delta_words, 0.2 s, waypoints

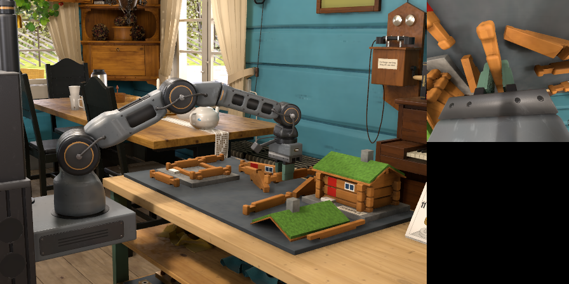R 219 421 1663, 0 100 0, -57 0 82, 17. Base. Camera 487, 0 19 98, 100 0 0

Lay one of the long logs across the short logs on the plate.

R left 22 up 28 away 21 ccw 9 close 17 B500500500
